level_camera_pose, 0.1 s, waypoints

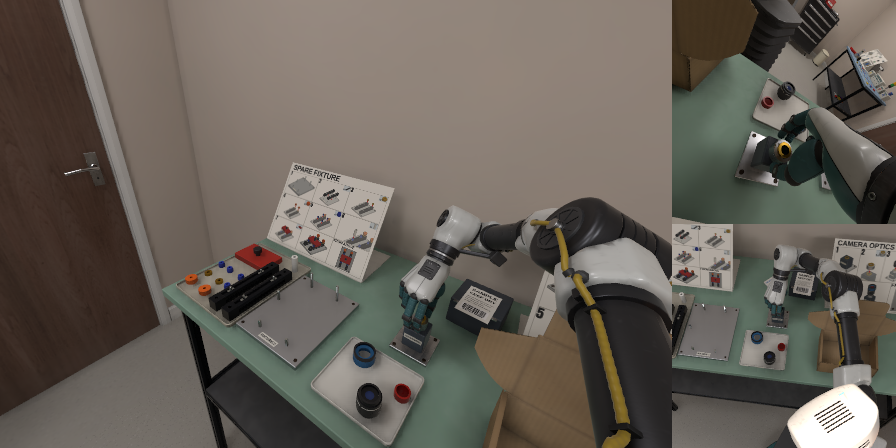R 208 477 491, 0 100 0, -73 0 -68, 40, tips 15 19 125, 23 74 126, 6 74 125, -10 40 66, -21 39 60. Base. Camera 1419, 2 45 89, 100 -4 0
R552619373500600500427500432040t500500500i500500500m500500500r500500500l500500500 B500500500

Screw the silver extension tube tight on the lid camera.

R552619373500600500506500400041t500499499i501499500m499500500l501500499
